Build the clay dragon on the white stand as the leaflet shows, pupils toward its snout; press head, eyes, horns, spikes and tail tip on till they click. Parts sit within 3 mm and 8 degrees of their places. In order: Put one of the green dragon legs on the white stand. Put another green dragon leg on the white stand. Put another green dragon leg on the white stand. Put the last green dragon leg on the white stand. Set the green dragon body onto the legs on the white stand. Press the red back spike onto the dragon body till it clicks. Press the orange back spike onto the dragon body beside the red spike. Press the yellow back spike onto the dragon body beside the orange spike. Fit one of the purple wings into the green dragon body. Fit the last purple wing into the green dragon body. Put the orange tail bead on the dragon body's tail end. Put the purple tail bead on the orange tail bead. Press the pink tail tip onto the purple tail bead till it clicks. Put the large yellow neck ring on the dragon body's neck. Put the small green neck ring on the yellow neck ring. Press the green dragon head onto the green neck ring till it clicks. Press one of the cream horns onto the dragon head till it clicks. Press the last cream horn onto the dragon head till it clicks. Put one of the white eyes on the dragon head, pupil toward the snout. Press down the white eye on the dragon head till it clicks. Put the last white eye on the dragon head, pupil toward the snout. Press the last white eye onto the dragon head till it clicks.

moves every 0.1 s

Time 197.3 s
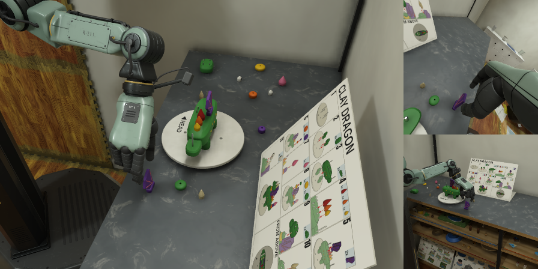C544 R469652388500600500476500403031t519522648i519591650m508552590r487548579e397591461

hold
R500501500
R500506500
R501512500501499500500
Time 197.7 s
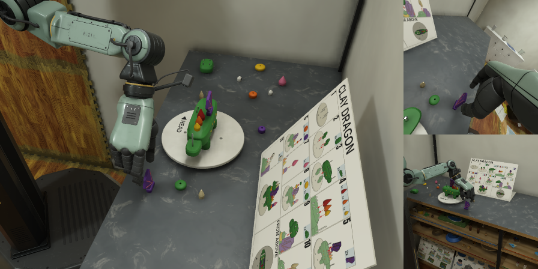C544 R469654388500600500476500403031t519522648i519591650m508552590r487548579e397591461

R501515500
R500516500
R499514500
R499510500
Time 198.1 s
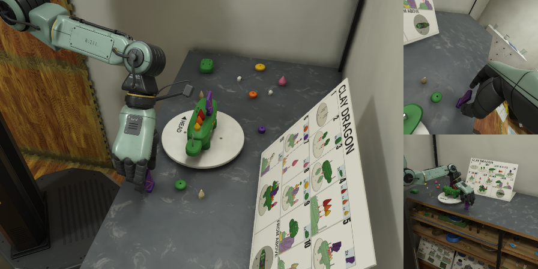C544 R469661388500600501477501403031t519522648i519591650m508552590r487548579e398591460

R500506500
R500504500
hold
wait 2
Rt500503500i500496500
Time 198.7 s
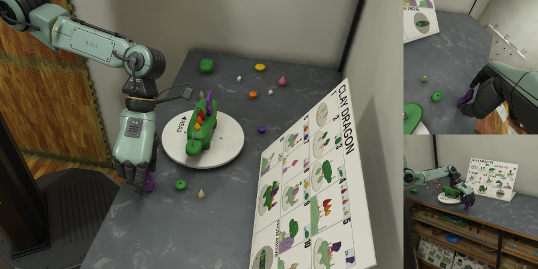C544 R469662388500600501477501403031t519522648i519591650m508552590r487548579e398591460

Rt500505500i500494500
hold
Rt500504500i500494500
Rt500503500i501494500
